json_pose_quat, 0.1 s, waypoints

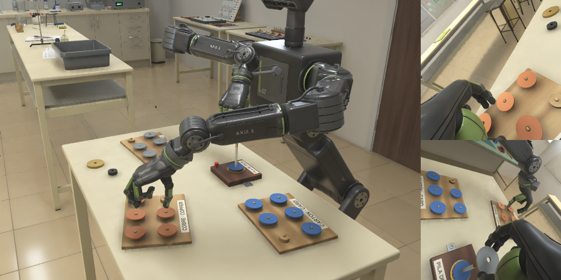R 303 117 156, 3 2 -100, 77 64 3, 40, tips 15 18 124, 24 74 125, 6 74 125, -10 41 60, -22 40 54. L 635 264 76, 1 -3 -100, -84 54 -3, 55, tips 15 -11 124, 24 -81 126, 6 -82 125, -9 -40 66, -21 -39 59. Base. Camera 907 1089 605, -43 -81 -39, -89 46 0
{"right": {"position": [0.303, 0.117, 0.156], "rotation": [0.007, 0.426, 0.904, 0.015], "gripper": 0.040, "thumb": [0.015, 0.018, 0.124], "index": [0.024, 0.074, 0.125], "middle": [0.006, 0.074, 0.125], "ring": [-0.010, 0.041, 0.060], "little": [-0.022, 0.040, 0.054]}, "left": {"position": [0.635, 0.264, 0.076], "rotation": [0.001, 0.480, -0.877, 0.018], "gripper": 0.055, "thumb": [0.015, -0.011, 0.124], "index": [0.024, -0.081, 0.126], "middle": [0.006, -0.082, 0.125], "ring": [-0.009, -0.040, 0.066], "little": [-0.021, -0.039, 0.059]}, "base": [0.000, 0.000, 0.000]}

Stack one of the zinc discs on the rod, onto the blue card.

{"right": {"rotation": [0.006, 0.422, 0.907, 0.015], "gripper": 0.026, "thumb": [0.015, 0.022, 0.124], "index": [0.023, 0.072, 0.125], "middle": [0.006, 0.071, 0.124], "ring": [-0.010, 0.040, 0.060], "little": [-0.021, 0.040, 0.054]}, "left": {"position": [0.655, 0.271, 0.069], "rotation": [-0.002, 0.516, -0.856, 0.018], "gripper": 0.054, "index": [0.024, -0.082, 0.126], "ring": [-0.010, -0.041, 0.066]}}
